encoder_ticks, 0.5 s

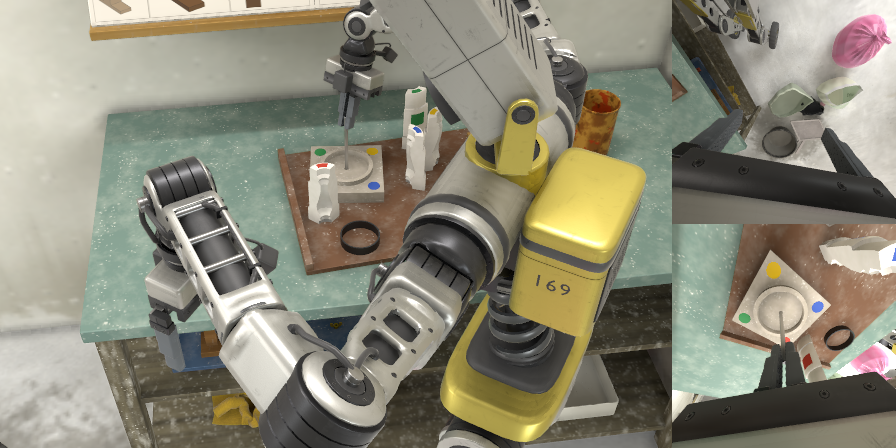R joints 89 61 -111 74 111 -64 -73, 486 -385 165, 5 25 -97, -98 19 0, 6. L joints 20 117 3 127 125 -93 33, 270 343 433, 0 0 -100, 0 100 0, 110. Torso joints 482. Base. Camera -193 820 1216, 36 -62 -70, -87 -49 -2
3060,2747,785,2895,3311,1322,1212,6,2280,3380,2080,3489,3470,987,2429,110,482,0,0,2048

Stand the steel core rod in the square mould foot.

3030,2735,788,2878,3313,1345,1201,6,2280,3379,2080,3489,3470,987,2429,110,482,0,0,2048
